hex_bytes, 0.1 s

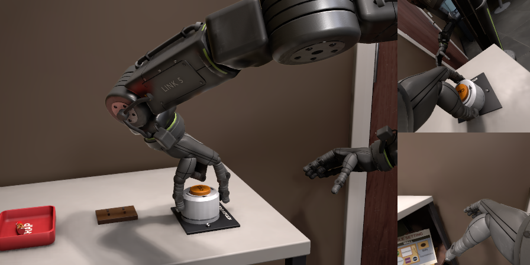R 251 378 1019, -77 60 -23, -37 -12 92, 81, tips 13 -10 103, 18 89 104, 3 90 105, -11 90 102, -24 88 86. L -3 315 763, 0 100 0, -87 -1 -49, 65, tips 14 -3 104, 20 -82 106, 5 -78 105, -9 -36 47, -18 -35 43. Base. Camera 1207, 0 26 97, 100 2 0

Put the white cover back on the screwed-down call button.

8008008008008008000008008008008008008008008008008008008008008008007FB7FC802800805575110800800800800800800800800800800802818806808811800800800
